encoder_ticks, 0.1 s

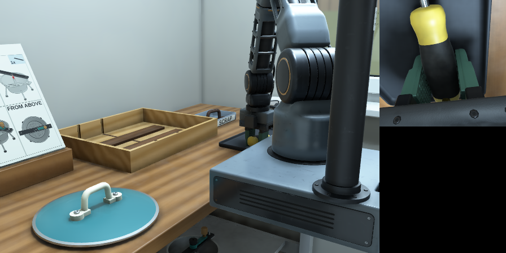R joints 47 32 128 -1 19 48, 297 -258 16, 1 -1 -100, -100 8 -1, 32. Torso joints 519. Base. Camera -207 797 368, 56 -79 -25, -81 -58 -1
2586,2417,3499,2040,2267,2591,32,519,0,0,2048

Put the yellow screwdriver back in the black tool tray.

2585,2419,3497,2040,2266,2592,42,519,0,0,2048
